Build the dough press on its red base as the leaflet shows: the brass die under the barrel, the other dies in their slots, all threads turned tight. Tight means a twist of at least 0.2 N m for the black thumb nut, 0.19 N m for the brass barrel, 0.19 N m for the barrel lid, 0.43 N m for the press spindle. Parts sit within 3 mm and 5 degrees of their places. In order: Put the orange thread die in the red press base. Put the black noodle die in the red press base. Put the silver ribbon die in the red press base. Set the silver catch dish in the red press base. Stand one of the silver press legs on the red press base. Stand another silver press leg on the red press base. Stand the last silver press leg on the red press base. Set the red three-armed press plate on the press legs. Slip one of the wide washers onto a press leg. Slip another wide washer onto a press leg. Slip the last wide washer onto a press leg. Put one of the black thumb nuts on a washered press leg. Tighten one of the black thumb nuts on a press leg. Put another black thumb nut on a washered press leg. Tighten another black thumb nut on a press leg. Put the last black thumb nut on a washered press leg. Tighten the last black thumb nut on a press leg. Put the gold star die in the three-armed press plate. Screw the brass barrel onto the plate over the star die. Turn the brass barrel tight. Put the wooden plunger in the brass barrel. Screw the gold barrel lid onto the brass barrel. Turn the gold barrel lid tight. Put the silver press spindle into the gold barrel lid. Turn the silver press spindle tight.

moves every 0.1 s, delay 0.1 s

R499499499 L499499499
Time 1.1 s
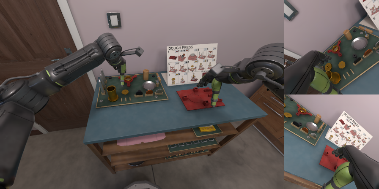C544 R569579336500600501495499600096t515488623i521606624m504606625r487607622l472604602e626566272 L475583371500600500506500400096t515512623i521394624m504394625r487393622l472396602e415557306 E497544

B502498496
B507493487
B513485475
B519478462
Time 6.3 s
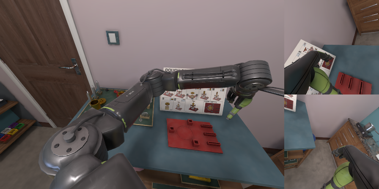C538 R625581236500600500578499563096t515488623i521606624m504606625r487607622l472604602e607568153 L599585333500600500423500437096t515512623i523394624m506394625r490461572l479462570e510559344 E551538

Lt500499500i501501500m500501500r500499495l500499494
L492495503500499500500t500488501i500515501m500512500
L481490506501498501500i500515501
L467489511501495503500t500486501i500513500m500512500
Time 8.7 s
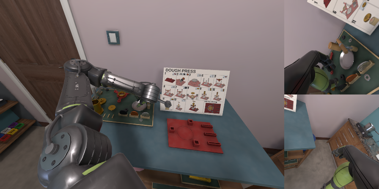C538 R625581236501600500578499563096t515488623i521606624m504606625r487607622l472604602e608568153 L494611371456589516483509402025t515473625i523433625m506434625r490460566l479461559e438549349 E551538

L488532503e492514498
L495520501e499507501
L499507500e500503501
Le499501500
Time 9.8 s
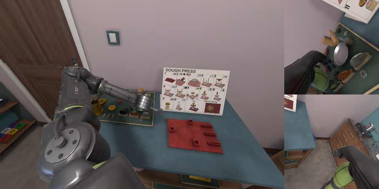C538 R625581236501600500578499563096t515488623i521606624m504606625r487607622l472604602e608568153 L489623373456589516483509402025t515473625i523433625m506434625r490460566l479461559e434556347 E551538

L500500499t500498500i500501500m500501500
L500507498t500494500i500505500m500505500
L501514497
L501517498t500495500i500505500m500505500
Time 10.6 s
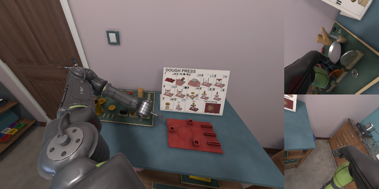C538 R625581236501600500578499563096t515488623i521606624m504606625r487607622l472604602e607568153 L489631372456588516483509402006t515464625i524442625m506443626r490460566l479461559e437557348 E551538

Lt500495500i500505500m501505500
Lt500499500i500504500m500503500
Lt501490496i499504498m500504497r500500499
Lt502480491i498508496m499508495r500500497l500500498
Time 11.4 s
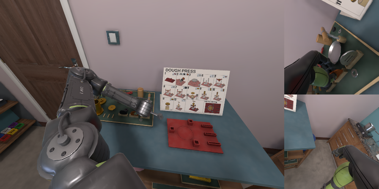C538 R625581236501600500578499563096t515488623i521606624m504606625r487607622l472604602e608568153 L489631372456588516483509402000t515459624i523446625m506446625r490460563l479461556e437557348 E551538

L500485499r500500497l500500498
L502472499
L510462497r500499497l500500498
L522458495
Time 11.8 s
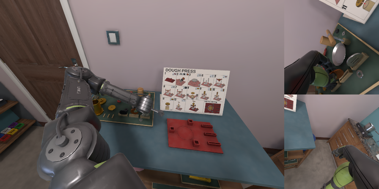C538 R625581236501600500578499563096t515488623i521606624m504606625r487607622l472604602e608568153 L490623372456589516483509402000t515459624i523446625m506446625r490460560l479461554e435556347 E551538

L535464493500500500500
L544474492r500499498l500499498e547483515
L549483490e553483514
L550489490e558487509
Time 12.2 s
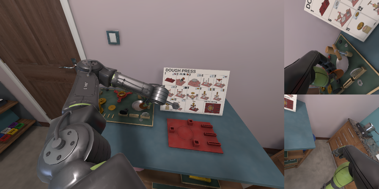C538 R625581236501600500578499563096t515488623i521606624m504606625r487607622l472604602e608568153 L507609369457589516483510402000t515459624i523446625m506446625r490459557l478460552e448551352 E551538

L551494489t502477490r500499499l500499499
L551496489e558490500
L551499489e558487495
L551501490
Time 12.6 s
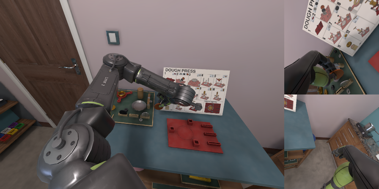C538 R625580236501600500578499563096t515488623i521606624m504606625r487607622l472604602e607568153 L529607364456588516483509402000t515459624i523446625m506447625r490458556l478459551e473546354 E551538

L551503490
L550505489e551496484
L550506489e550496480
L551505490e548505478
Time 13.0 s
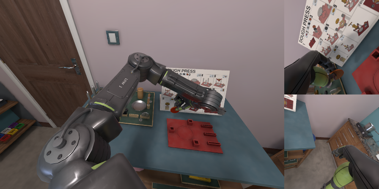C538 R625581236501600500578499563096t515488623i521606624m504606625r487607622l472604602e607568153 L552610360456588516483509402000t515459624i523446625m506447625r490458556l478459551e497544349 E551538

L550508490e547511475
L549509491
L549510491
L548511491
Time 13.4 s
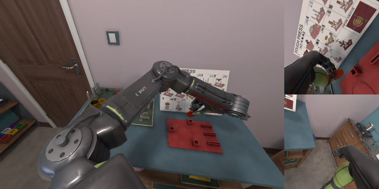C538 R625581236501600500578499563096t515488623i521606624m504606625r487607622l472604602e607568153 L575613356456588516483509402000t515459624i523446625m506447625r490458556l478459551e517548338 E551538

L542512492
Re500501500 L537512493e532528460
L531513495e529531457
L522515497e523529457
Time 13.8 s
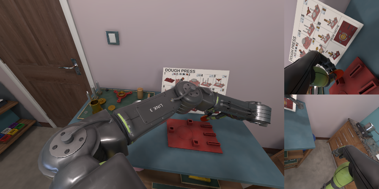C538 R625581236500600500578499563096t515488623i521606624m504606625r487607622l472604602e606568153 L594619352456589515483509402000t515459624i523446625m506447625r490458556l478459551e534558321 E551538

L514514498e519526457
L505508500
hold
hold
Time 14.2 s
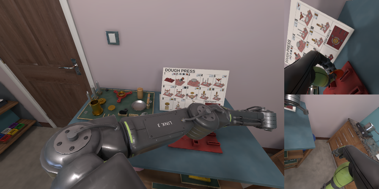C538 R625581236500600500578499563096t515488623i521606624m504606625r487607622l472604602e606568153 L600624351456589516483509402000t515459624i523446625m506447625r490458556l478459551e541568305 E551538

hold
hold
hold
L497501500499503500500
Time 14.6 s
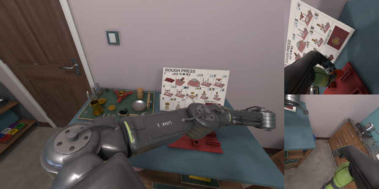C538 R625581236501600500578499563096t515488623i521606624m504606625r487607622l472604602e607568153 L600624351457589516483509402000t515459624i523446625m506447625r490458556l478459551e541568305 E551538

L496502500497506500500
L496501500
L497502500499501500500
L498506498
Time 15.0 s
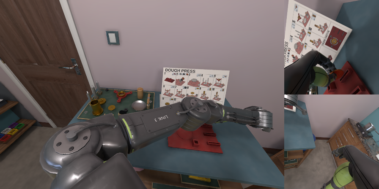C538 R625581236500600500578499563096t515488623i521606624m504606625r487607622l472604602e607568153 L599625351457589516478507403000t515459624i523446625m506447625r490458556l478459551e539567311 E551538

L498508498e501511494
L498509500
L497509501
hold
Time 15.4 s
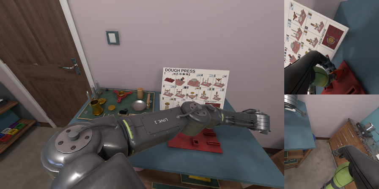C538 R625581236500600500578499563096t515488623i521606624m504606625r487607622l472604602e607568153 L599629351457589516478507403000t515459624i523446625m506447625r490458556l478459551e539570310 E551538

hold
hold
hold
L498499500
Lt500488496i499506498m500506497
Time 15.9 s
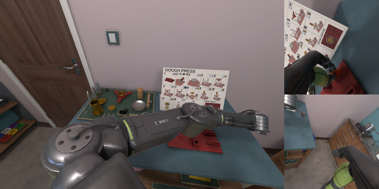C538 R625581236500600500578499563096t515488623i521606624m504606625r487607622l472604602e607568153 L599630351457589516478507403000t515459624i523446625m506447625r490458556l478459551e539571309 E551538

Lt500499500i500499500m500501500
Lt500502500i500498500m500498500
Lt500504500i500496500m500496500
L498493500t500510500i500490500m500489500r500501502l500501501
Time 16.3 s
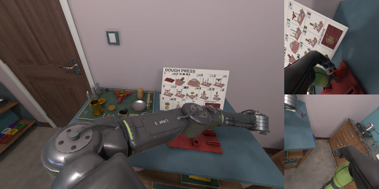C538 R625581236500600500578499563096t515488623i521606624m504606625r487607622l472604602e607568153 L599630351457589516478507403001t515461625i523444625m506445626r490458556l478459551e539571309 E551538

L498481500t500512500i500490500m500488500r500503503l501502505
L492474501t500508500m500492500r500501506l500501504
L481475503500500499500i501497500r500501504l500501503
L472479505r500500503l501501504
